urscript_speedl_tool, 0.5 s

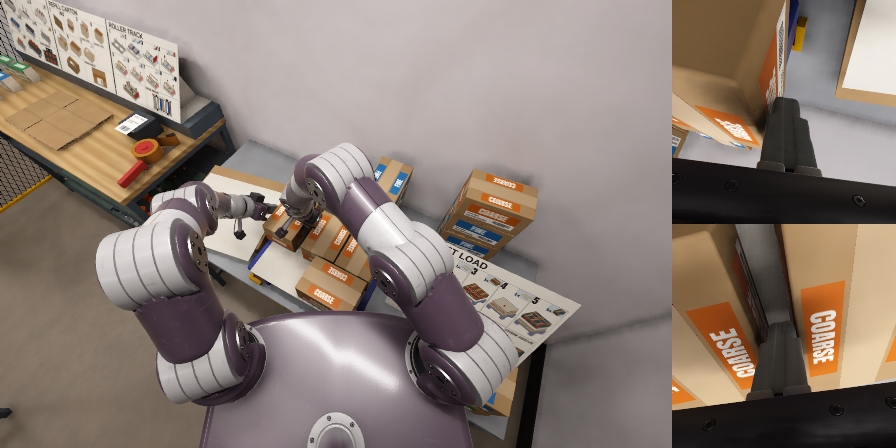R -87 753 471, 5 97 26, -88 -8 47, 0. L -211 770 539, 47 74 48, -80 13 59, 0. Base. Head 0 58. Camera 944, 0 85 53, 100 0 0

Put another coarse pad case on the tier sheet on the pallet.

speedl(in_tool([-0.020, -0.014, -0.074, 0.00, 0.00, 0.00]), a=5) # right
rq_move(255) # right
speedl(in_tool([0.010, -0.019, 0.012, 0.00, 0.00, 0.00]), a=5) # left
rq_move(255) # left
set_base([0.000, 0.000, 0.000])
set_head([0.00, 0.00])
